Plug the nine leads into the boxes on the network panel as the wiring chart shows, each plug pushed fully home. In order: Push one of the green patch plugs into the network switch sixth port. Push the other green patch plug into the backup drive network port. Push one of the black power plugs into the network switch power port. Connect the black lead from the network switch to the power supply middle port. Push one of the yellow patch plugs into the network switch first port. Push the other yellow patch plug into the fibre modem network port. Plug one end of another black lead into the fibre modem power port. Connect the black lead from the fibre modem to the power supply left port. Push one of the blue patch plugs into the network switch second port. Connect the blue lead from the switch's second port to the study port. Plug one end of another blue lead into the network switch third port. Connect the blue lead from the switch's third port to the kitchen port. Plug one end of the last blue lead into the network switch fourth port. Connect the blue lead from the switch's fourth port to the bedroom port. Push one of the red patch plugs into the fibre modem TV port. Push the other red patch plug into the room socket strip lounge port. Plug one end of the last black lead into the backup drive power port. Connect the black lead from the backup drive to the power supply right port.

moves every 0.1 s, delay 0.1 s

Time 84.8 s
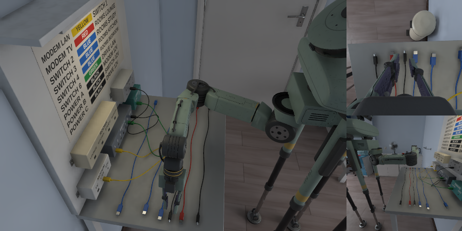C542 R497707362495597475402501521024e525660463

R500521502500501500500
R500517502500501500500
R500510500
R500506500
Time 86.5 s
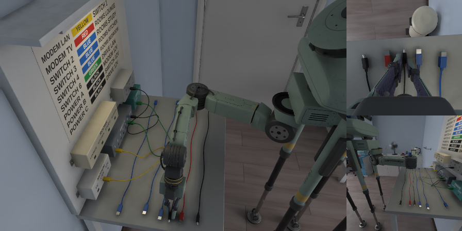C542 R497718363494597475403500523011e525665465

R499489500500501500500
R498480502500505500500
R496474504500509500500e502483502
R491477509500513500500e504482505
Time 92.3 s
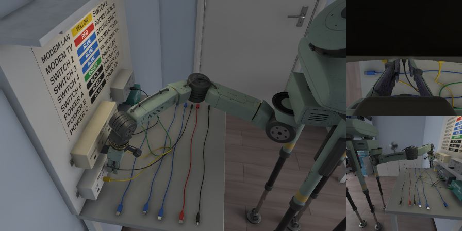C542 R442701400473596504517500599021e524649459

R529479499500505500500e510483512
R535482504500509499500e513483516
R535484516500512499500e517485522
R532486529500514499500e520487526
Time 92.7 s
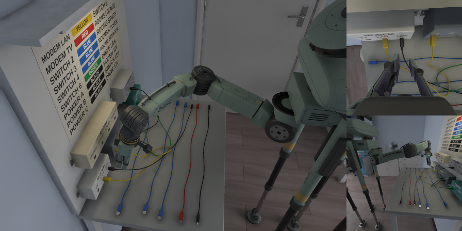C542 R454692400473596507525500597024e529643465

R530486539500516499500e523489529
R527487542500517499500e526489529
R527487545500518499500e529488529
R527487546500518499500e530489528
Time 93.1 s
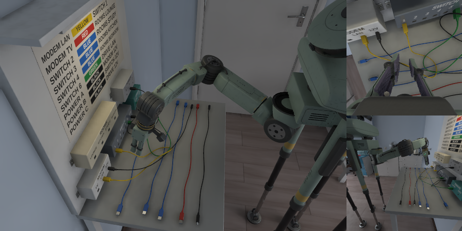C542 R467686415475596512545500589024e539638477

R526487546500517499500e530492526
R527487546500518499500e532493525
R526487545500518499500e533492522
R526487546500518498500e534491520
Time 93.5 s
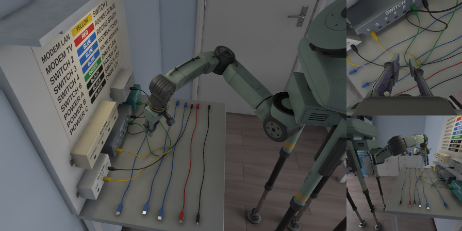C542 R479681434479596518567501574024e553634489

R526487546500517499500e535492518
R526488545500517499500e535494517
R526492545500517499500e534497516
R526497546500518499500e535499515
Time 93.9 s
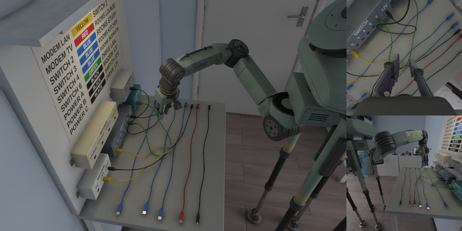C542 R490675453485596522584501555024e568631497

R526505545500517499500e535502514
R526511544500517499500
R526515544500517499500
R525517544500517500500
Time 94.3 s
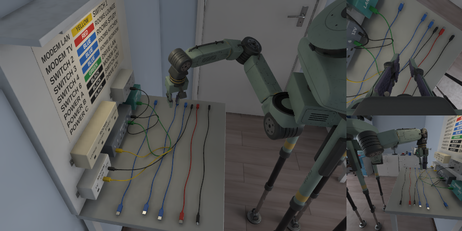C542 R502676473491597525595500531024e584632504

R525518544500517500500e533508509
R525518544500517499500e532507507
R526518545500518499500e530507505
R525518544500517500500
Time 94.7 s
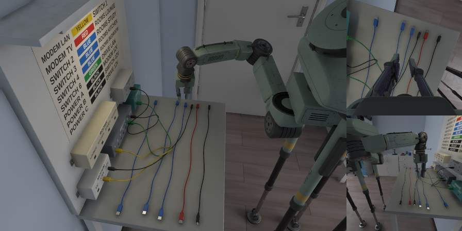C542 R513684492498597525600500506024e598636508

R524519541501517500500
R521521536501515500500
R515522526500512500500e513509502
R509522516500509500500
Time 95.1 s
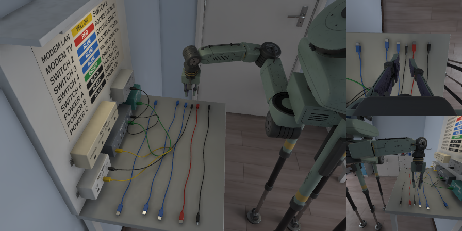C542 R523693510504597525598500481024e609642510

R503514507
R501508502500502500500
hold
hold
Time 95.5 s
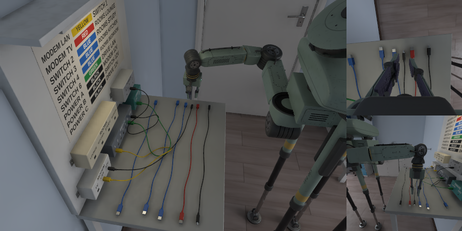C542 R526699514507597524596500473024e611644510

hold
R500505499
R499511499501499500500
R499519498500498500500
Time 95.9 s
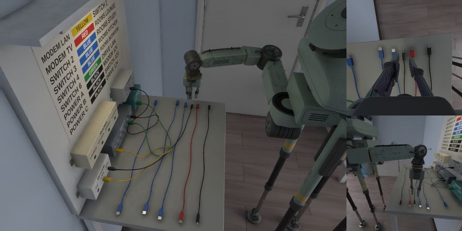C542 R526701514507597525596500473024e611645511

R498525497500497500500
R499527497500497500500e498510502
R499526497500498500500
R500521499500499500500
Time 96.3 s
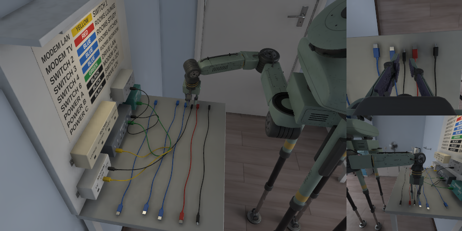C542 R525711513506597525597500476024e611649512

R500517500
R500510500
R500505500
R500502500
